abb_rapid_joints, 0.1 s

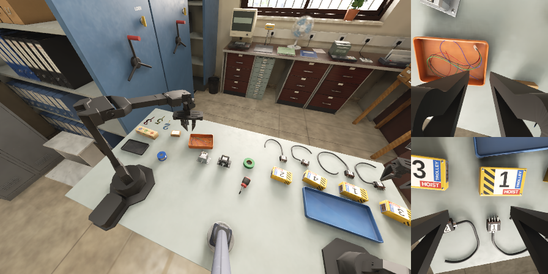R joints -23 4 101 6 76 -21, 403 -595 139, 1 10 -99, 7 99 11, 66. L joints 27 5 100 0 75 45, 395 300 140, 0 -1 -100, -31 95 -1, 22. Camera -86 28 668, 63 24 -74, 35 -94 0
T_ROB_R: MoveAbsJ [-23.3,4.2,101.4,5.9,76.2,-20.9], vmax, fine, tool0;
T_ROB_R: g_MoveTo 66.0;
T_ROB_L: MoveAbsJ [26.6,4.8,100.2,0.5,74.6,44.6], vmax, fine, tool0;
T_ROB_L: g_MoveTo 22.1;

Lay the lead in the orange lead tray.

T_ROB_L: MoveAbsJ [25.0,0.8,100.5,0.5,78.1,42.8], vmax, fine, tool0;
